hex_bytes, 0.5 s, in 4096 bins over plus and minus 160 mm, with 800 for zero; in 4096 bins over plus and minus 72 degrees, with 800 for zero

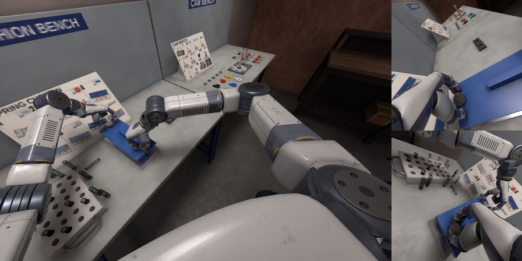R -235 477 321, 0 100 -1, -100 0 4, 22, tips 14 27 124, 25 63 125, 8 66 125, -10 43 56, -22 42 51. L -438 476 457, 0 100 0, -43 0 -90, 41, tips 15 -19 124, 24 -75 125, 6 -75 125, -10 -40 66, -22 -39 60. Base. Camera 586, 0 76 65, 100 0 0

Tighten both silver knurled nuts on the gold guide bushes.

80A7FF79280D7FD7B4A8F7685DF8D483893085C81D93B86F8008008008008008008048067848007FF7B07927FD8358008017C88007FF7BF7FF800800800800800800800800800
